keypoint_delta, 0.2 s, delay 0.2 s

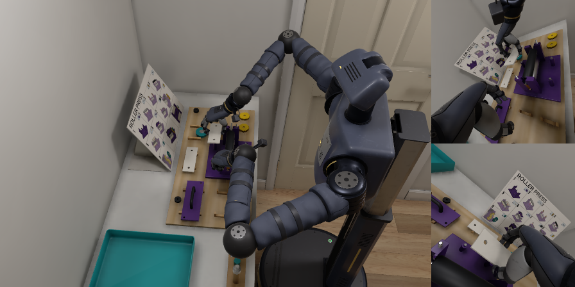R -9 1185 1167, -1 100 2, -100 -1 9, 45, tips 15 16 124, 23 76 125, 6 76 125, -10 41 57, -22 41 52. L 35 1160 934, -1 100 0, 64 1 -77, 46, tips 15 -16 124, 24 -77 125, 6 -77 125, -10 -40 66, -21 -40 59. Base. Camera 2147, 0 73 68, 100 0 0

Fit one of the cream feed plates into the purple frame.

R496554473485500499513499496t501511498i499494499m500494498r500500500l500500500 L500500500t500501500i500500500m500500500l499500500 B500500500
